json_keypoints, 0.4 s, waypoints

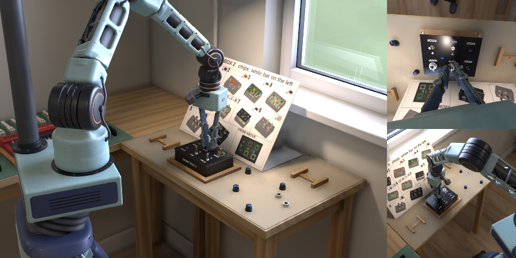R 474 262 876, 0 1 -100, -59 81 0, 16. Base. Camera -163 -1256 1650, 33 85 -41, 93 -36 0
{"arm": {"points": [473.2, 260.9, 996.4, 484.4, 247.0, 876.4, 463.1, 276.5, 876.4]}, "base": [0.0, 0.0, 0.000]}

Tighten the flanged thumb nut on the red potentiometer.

{"arm": {"points": [473.6, 260.3, 995.4, 489.5, 240.1, 875.4, 459.2, 282.0, 875.5]}, "base": [0.1, 0.1, 0.000]}
